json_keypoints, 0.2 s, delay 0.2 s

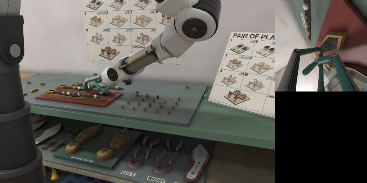R 471 36 37, 31 83 -46, -89 8 -45, 33, tips 0 -12 200, -38 -22 123, -12 7 200. Base. Camera -457 -575 361, 88 37 -30, 38 -93 -3
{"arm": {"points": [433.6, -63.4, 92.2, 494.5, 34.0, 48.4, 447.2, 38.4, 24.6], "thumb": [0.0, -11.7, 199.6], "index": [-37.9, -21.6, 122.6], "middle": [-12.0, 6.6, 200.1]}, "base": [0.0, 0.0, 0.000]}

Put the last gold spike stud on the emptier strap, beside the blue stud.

{"arm": {"points": [433.3, -63.7, 89.0, 487.4, 34.3, 41.9, 453.6, 37.5, 24.9], "thumb": [0.0, -7.9, 199.1], "index": [-37.9, -21.6, 123.1], "middle": [-7.5, 2.5, 198.3]}, "base": [0.0, 0.1, 0.000]}
